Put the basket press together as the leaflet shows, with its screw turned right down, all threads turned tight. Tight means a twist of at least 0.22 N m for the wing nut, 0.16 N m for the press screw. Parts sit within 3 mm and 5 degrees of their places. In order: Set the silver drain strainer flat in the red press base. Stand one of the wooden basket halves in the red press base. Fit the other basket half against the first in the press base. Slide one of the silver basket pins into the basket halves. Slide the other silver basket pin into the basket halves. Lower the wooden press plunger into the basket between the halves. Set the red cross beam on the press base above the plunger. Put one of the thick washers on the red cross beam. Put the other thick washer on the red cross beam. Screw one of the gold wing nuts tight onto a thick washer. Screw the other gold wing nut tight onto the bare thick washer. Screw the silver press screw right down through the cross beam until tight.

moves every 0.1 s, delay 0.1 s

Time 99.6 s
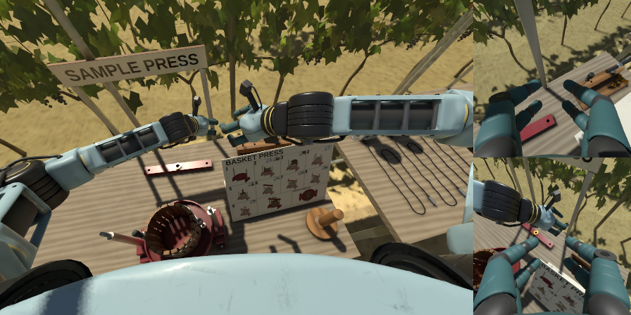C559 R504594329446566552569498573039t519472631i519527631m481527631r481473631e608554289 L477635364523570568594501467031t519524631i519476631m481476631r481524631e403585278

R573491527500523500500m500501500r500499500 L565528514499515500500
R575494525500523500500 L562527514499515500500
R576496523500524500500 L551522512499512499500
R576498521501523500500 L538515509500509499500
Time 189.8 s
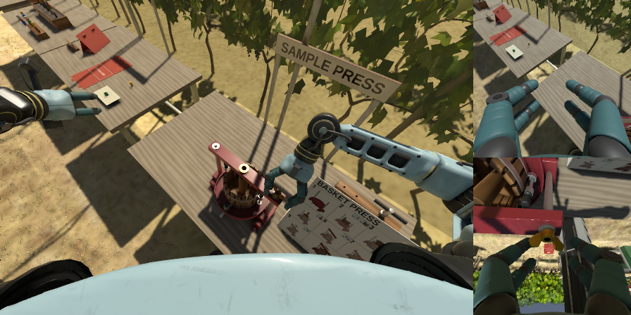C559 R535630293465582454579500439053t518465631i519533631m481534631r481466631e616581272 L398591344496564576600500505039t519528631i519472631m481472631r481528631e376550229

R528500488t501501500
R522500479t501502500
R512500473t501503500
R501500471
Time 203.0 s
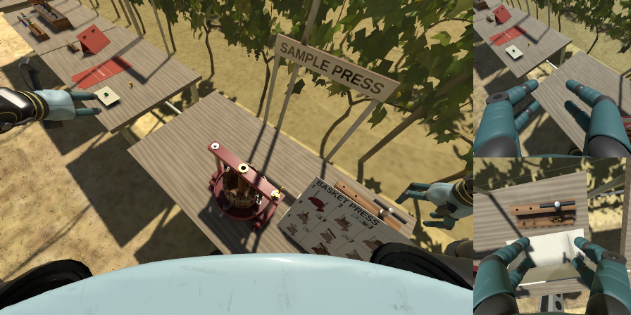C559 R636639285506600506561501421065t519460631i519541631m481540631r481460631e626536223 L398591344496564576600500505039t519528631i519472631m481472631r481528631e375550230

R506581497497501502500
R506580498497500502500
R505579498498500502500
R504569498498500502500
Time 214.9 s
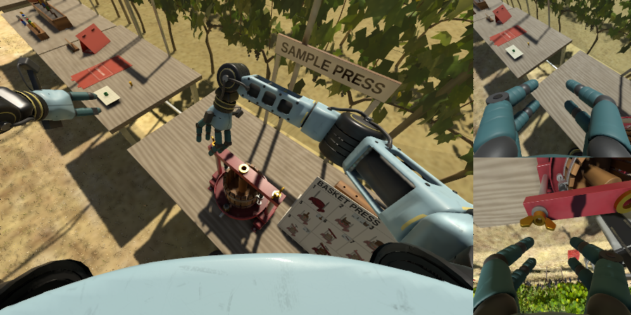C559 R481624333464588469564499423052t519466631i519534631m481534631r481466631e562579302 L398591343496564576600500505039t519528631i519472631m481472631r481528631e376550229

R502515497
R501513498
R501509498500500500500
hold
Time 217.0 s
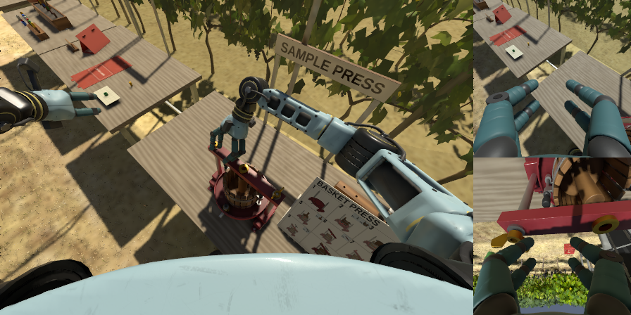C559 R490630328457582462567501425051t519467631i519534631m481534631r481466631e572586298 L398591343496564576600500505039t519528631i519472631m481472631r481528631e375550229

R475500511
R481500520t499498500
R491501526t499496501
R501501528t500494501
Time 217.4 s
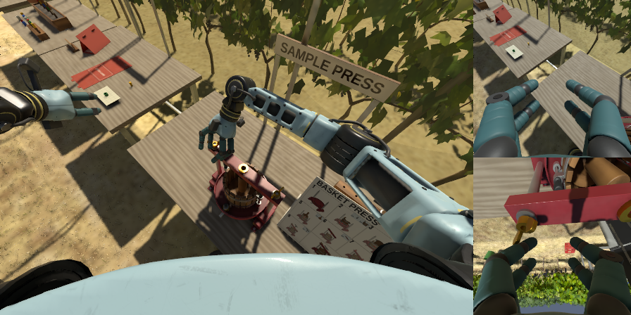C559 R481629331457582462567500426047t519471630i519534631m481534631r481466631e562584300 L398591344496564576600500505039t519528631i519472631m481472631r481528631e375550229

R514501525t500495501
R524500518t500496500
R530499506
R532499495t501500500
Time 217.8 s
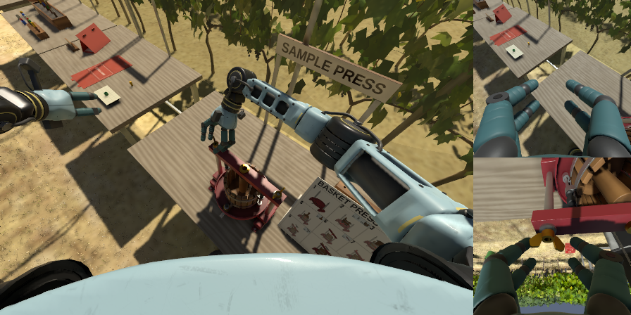C559 R485630339457582461567500426054t518464631i519534631m481534631r481466631e558580301 L398591343496565576600500505039t519528631i519472631m481472631r481528631e376550229

R526499484t501502500
R519500476t501503500
R507500471t500504499
R496500470t500505499
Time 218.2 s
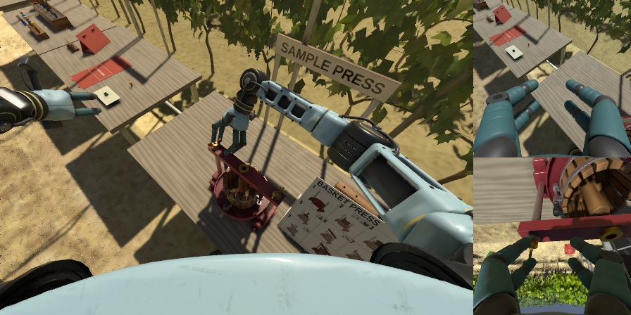C559 R493630336457582462567501426056t519462631i519534631m481534631r481466631e569583300 L398591343496564576600500505039t519528631i519472631m481472631r481528631e376550229

R485499475
R477499482t500504500
R473499493t500503500
R472500504
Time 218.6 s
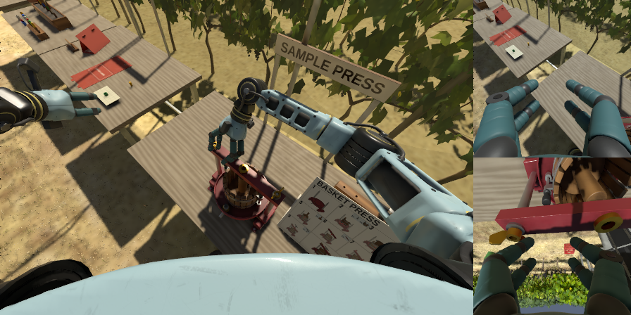C559 R489630328457582462567500426051t519467630i519534631m481534631r481466631e571585298 L398591343496564576600500505039t519528631i519472631m481472631r481528631e375550228

R477500516t499499501
R485500523
R496501527t499495501
R508501528t500495501
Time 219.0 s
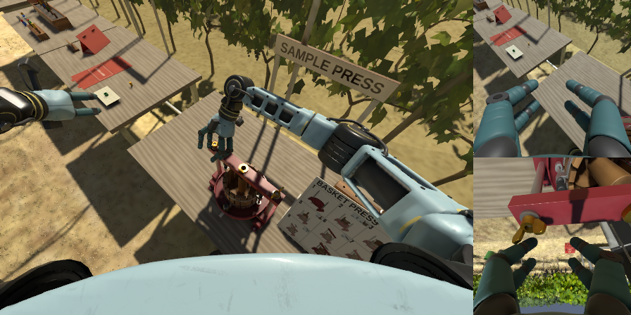C559 R481630331457582462567500426046t519471631i519534631m481534631r481466631e561583301 L398591344496564576600500505039t519528631i519472631m481472631r481528631e375550229

R520500522t500495500
R528499513t501497500
R531499501
R530500490t501501500
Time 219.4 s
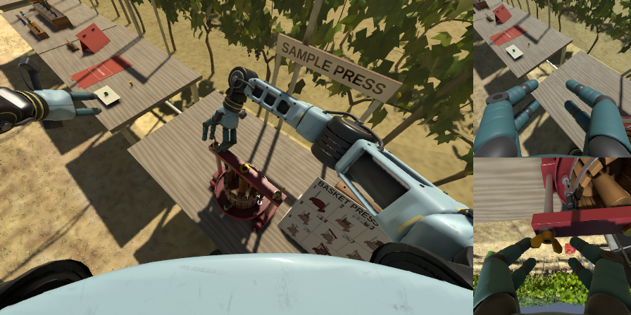C559 R485630339457582461567500426053t518464632i519534631m481534631r481466631e559580301 L398591343496565576600500505039t519528631i519472631m481472631r481528631e376550229

R523500480
R514500473t500503499
R502500470t500504499
R491499471e506511494
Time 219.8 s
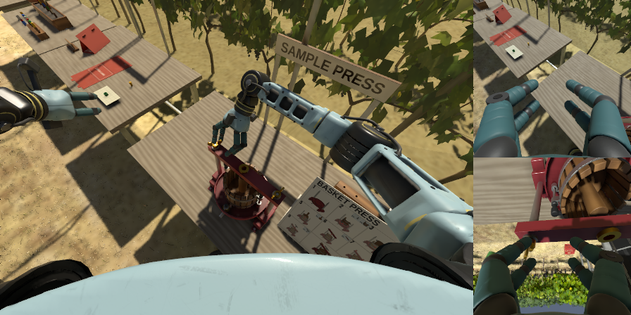C559 R493630335457582462567501426055t519463631i519534631m481534631r481466631e570583300 L398591343496564576600500505039t519528631i519472631m481472631r481528631e376550229

R481499478t500504500
R474499486
R472500498t499502500
R474500510
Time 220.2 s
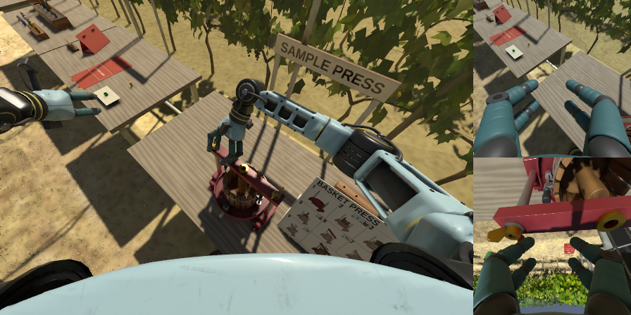C559 R489630328457582462567500426051t519467631i519534631m481534631r481466631e570586298 L398591343496564576600500505039t519528631i519472631m481472631r481528631e375549228

R481500520t499499500
R489501526t500497501
R502501528t500495501
R514500526t500495501
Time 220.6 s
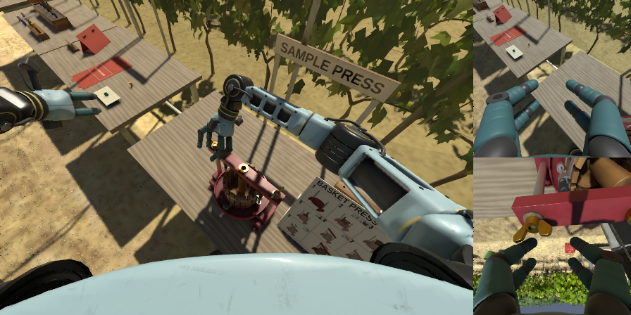C559 R481630333457582462567500426048t518470631i519534631m481534631r481466631e559583301 L398591344496564576600500505039t519528631i519472631m481472631r481528631e375550229

R524500517t500496500
R530499508
R531499495
R527499485
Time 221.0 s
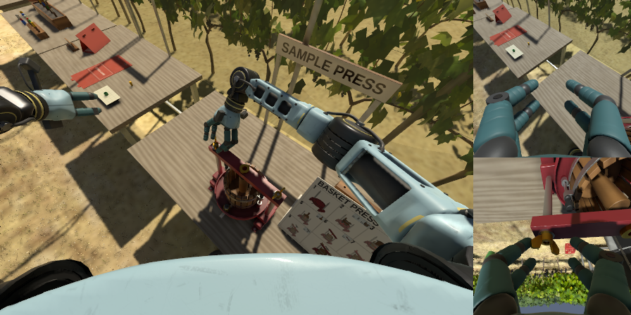C559 R487630339457582462567500426054t518463631i519534631m481534631r481466631e560581301 L398591343496564576600500505039t519528631i519472631m481472631r481528631e376550228

R518500476t501502500
R508500471t501503500
R496500470t501504500
R486500474t500505500
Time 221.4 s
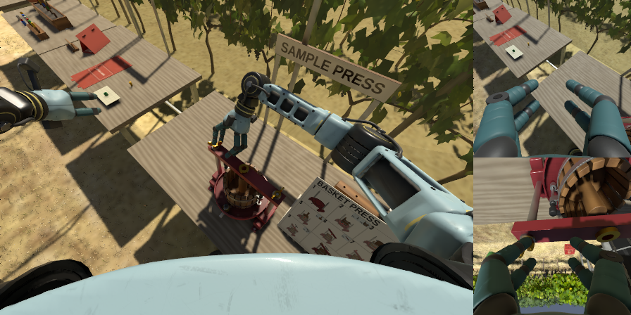C559 R493631333457582462567501426055t519462631i519534631m481534631r481466631e571584299 L398591343496564576600500505039t519528631i519472631m481472631r481528631e376550228

R478500484t500505500
R475499494t499504500
R481499500
Rt499499500
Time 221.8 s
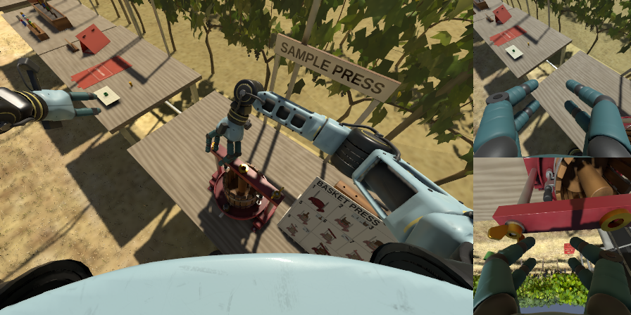C559 R487631328458582462567500426049t519469631i519534631m481534631r481466631e569586299 L398591343496564576600500505039t519528631i519472631m481472631r481528631e375550229

hold
Rt500496500
hold
Rt500495500
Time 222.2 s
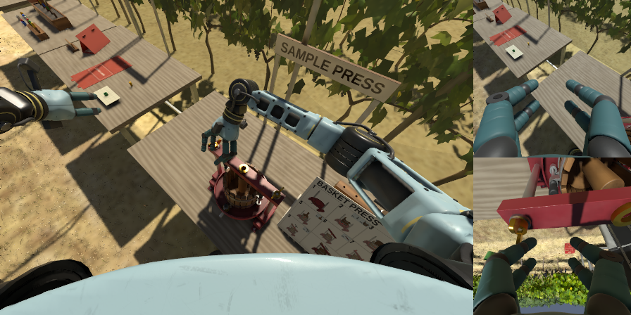C559 R484631328457582462567500425048t519470631i519534631m481534631r481466631e566585299 L398591343496564576600500505039t519528631i519472631m481472631r481528631e375550229

R500493499
R500484500t499500500i500498500m500498500r500503500
R499481506505502493500t500511500i500488500m500488500r500512500
R499484515512506483500r500512500
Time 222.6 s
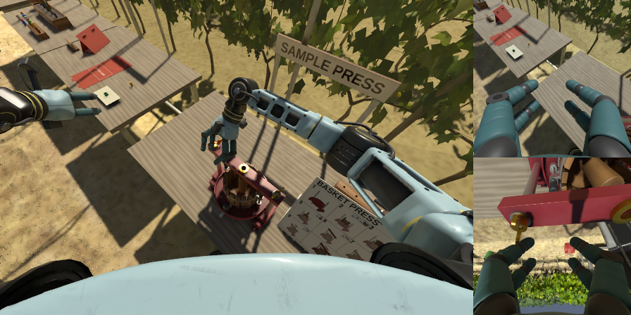C559 R484629328457582462567500426051t518466631i519534631m481533631r481466631e567585299 L398591344496564576600500505039t519528631i519472631m481472631r481528631e376550229

R498491522519510473500t500502500i500498500m500498500r500502500
R496497526523512469500t500504499i500493499m500493498r500508498
R496500525522512471500t500501500i500499500m500499500r500501500
R497501521519510476500t500504500i500494499m500493499r500507499
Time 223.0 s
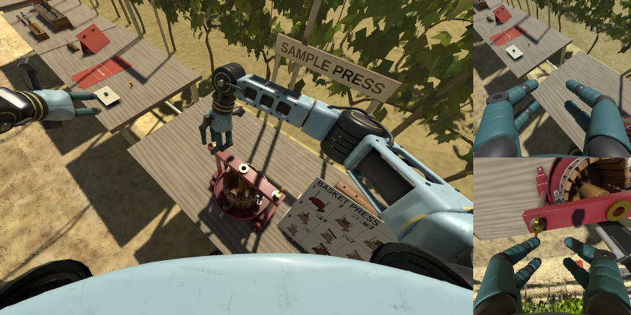C559 R484625335478596481559498419034t518475631i519526631m481525631r481475631e560576303 L398591343496564576600500505039t519528631i519472631m481472631r481528631e375550229

R500500514513506484500t500504500i500495499m500494499r500506499
R501500506507503492500t500500501i500500501m500500501r500501500
R502499501t500501500i500498500m500498500r500502500
Rt500499500i500501501m500502501r500498501
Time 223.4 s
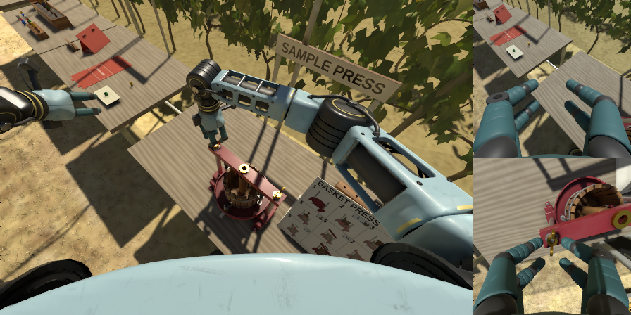C559 R484626341499600498552499414025t518479631i519520630m481519630r481481630e551570304 L398591343496564576600500505039t519528631i519472631m481472631r481528631e376550229

hold
R501500499
R501505499
R502512499t500502500i500498500m500498500r500502500
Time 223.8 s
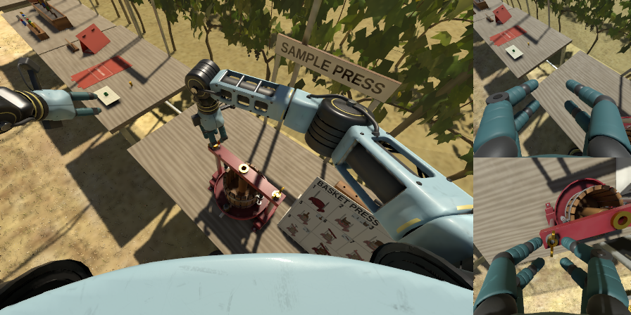C559 R483626342500600500551500414026t518479631i519521631m481520631r481480631e551570304 L398591343496564576600500505039t519528631i519472631m481472631r481528631e376550229

R503517499t500504500i500495500m500495500r500505500
R503518499t500504500i500495500m500495500r500505500
R502514498500501500500t500504500i500495500m500495500r500505500
R501507498500503500500t500504500i500495500m500495500r500505500
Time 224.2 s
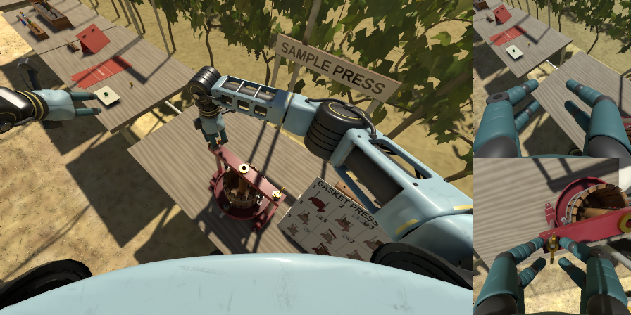C559 R484631342500600500551500414020t518482631i519518631m481517631r481483631e551572303 L398591343496564576600500505039t519528631i519472631m481472631r481528631e376550229

R501502498500508500500t500504500i500495500m500495500r500505500
R501500499500513500500t500504500i500495500m500495500r500505500
R501499499500521500500t500504500i500495500m500495500r500505500
R501499499500530500500t500504500i500495500m500495500r500505500
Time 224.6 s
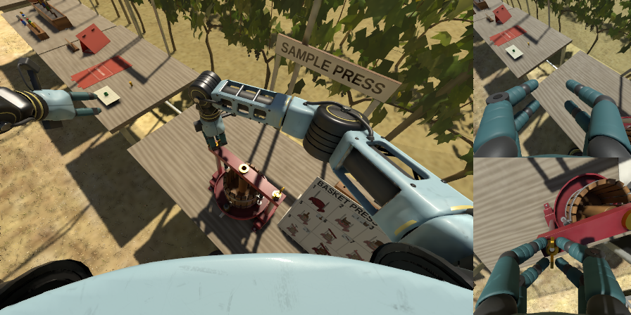C559 R484633341500600499546500411011t518486631i519513631m481512631r481488631e550573303 L398591343496564576600500505039t519528631i519472631m481472631r481528631e376550229

R501499499500541500500t500504500i500495500m500499500r500505500e497506497
R501500499500549500500t500499500i500495500r500504500
R501500499500555500500t500506497i500490495m500487494r500510495
R501500498500557500500t500516491i500478486m500472484r500523486
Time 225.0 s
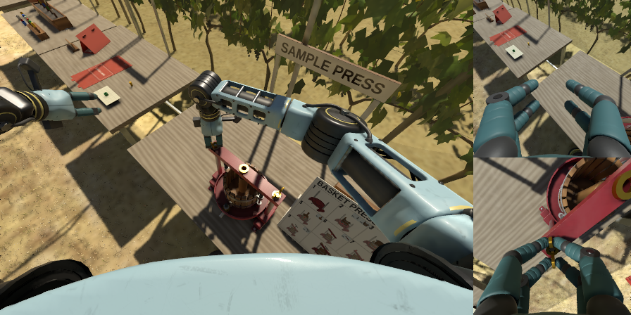C559 R484633342500600499510499400003t518489631i519508631m481511632r481493632e550575303 L398591343496564576600500505039t519528631i519472631m481472631r481528631e376550229

R501500499500558500500t500525486i500468476m500461473r500532476
R501499499500558500500t500524486m500462472r500533475
R501498499500558499500
R501498499500558499500
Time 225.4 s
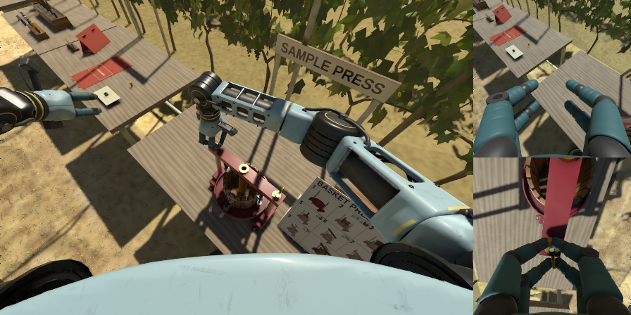C559 R484633342499600500438499422000t518490630i519505630m481510631r481495630e550577302 L398591343496564576600500505039t519528631i519472631m481472631r481528631e376550229

R501498499500558500500m500463473
R501498498500558500500
R501499499500500500500
Ri500472479r500530477
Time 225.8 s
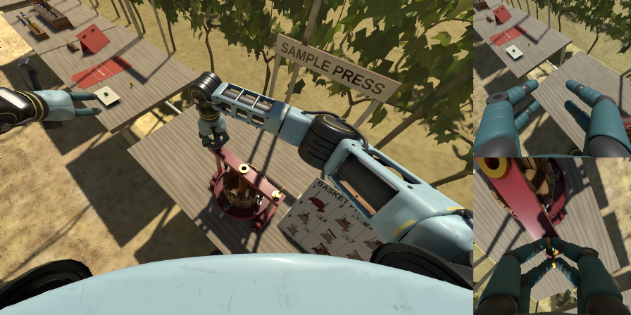C559 R484633342500600500405500470000t518489630i519504630m481511631r481496630e549579301 L398591343496564576600500505039t519528631i519472631m481472631r481528631e376550229

hold
Ri500468476r500534474
hold
Rt500520488i500468477m500466476r500533475
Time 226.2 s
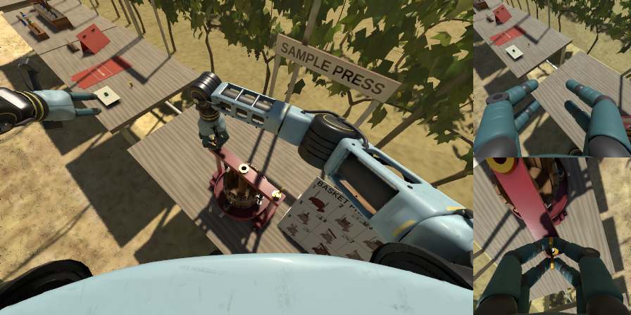C559 R484633342500600500407500463000t519492629i519506630m481508631r481493631e549578301 L398591343496564576600500505039t519528631i519472631m481472631r481528631e376550229

Rt500510495i500483491m500482491r500518490
Rt500499500i500501500m500501500r500499500
Rt500498500i500502500m500502500r500498500
Rt500497500i500504500m500504500r500497500
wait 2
Rt500501500i500502500m500502500r500498500
Rt500500501i500503500r500496500
Rt500499501m500502500
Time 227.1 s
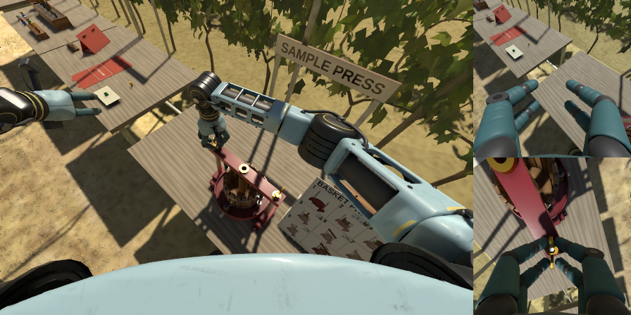C559 R484633342500600500407500462007t519488630i519511631m481513631r481489631e549578301 L398591343496564576600500505039t519528631i519472631m481472631r481528631e376550229

Rt500498501i500503500
hold
Rt500498500
Rt500499500
hold
R502491498
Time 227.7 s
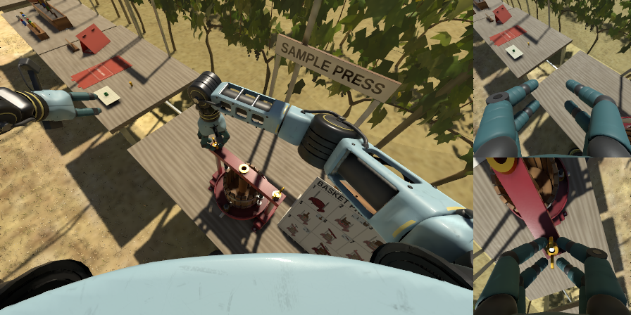C559 R484633342500600500407500462013t519486631i519515631m481514631r481486631e549578301 L398591343496564576600500505039t519528631i519472631m481472631r481528631e376550229

R502478498t500498500i500502500m500502500r500498500
R515473495t500489500i500510500m500511500r500489500
R535477490501498500500
R557488485501497500500m500508500
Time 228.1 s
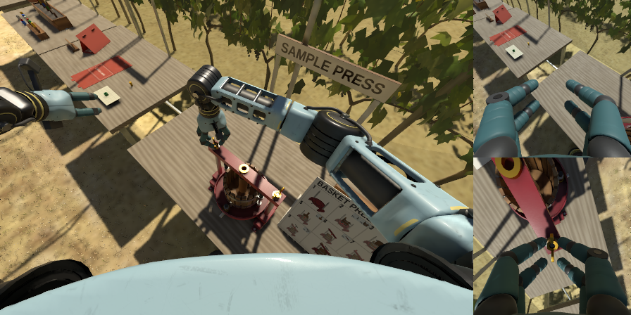C559 R484629341500600500407500462015t519485631i519516631m481515631r481485631e551576302 L398591343496564576600500505039t519528631i519472631m481472631r481528631e376550229

R571498482500496501500
R578504479500496500500
R579505476499496500500
R577504472
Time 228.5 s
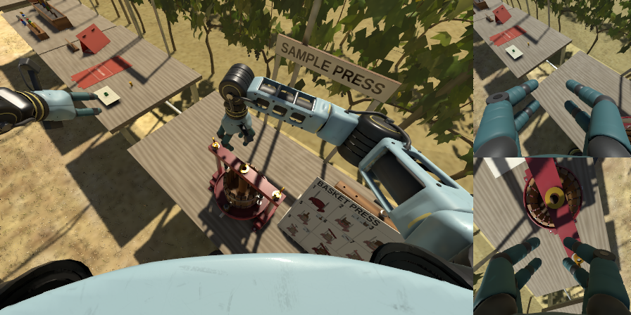C559 R506625336499600502409499459033t519475631i519524631m481525631r481475631e575579301 L398591343496564576600500505039t519528631i519472631m481472631r481528631e376550229

R576503470
R576502468
R576501467
R576500465
